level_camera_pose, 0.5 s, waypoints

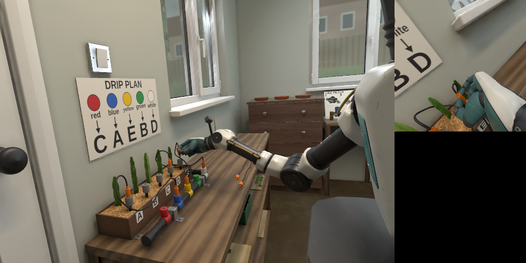R -109 268 992, -89 37 -27, -30 -2 95, 2, tips 18 34 107, 18 56 109, 7 46 61, -10 44 55, -22 43 50. Base. Camera 409, -1 18 98, 100 8 0
R473567498411537473470498595002t500500500i500500500m500500500r500500500l500500500 B500500500

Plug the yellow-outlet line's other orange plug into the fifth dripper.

R473567498411537473470498595000t502514493i503485491m500500501r500500501l500499501
